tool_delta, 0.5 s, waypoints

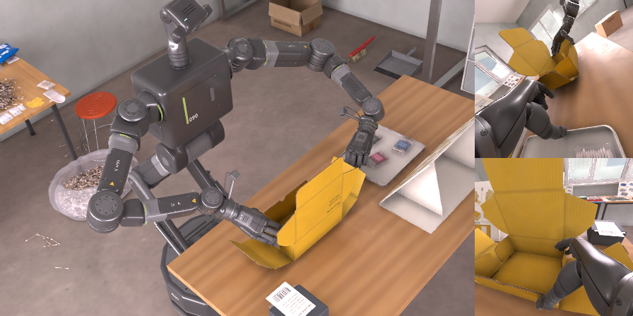R -32 1301 1138, 58 74 34, 62 -13 -77, 96, tips 15 -18 120, 21 109 122, 7 111 123, -15 110 120, -28 103 103. L 235 1339 1389, -19 92 -34, 44 39 81, 46, tips 14 -5 125, 15 -88 125, 6 -43 74, -10 -41 66, -22 -39 60. Base. Camera 1381, -8 66 74, 99 11 0

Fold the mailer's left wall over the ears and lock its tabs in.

R498499502501500501500t499501501i500500500m497499500r502495502l500502499 L512455511531502505501t500500500i500500500m500500500r500500500l500500500
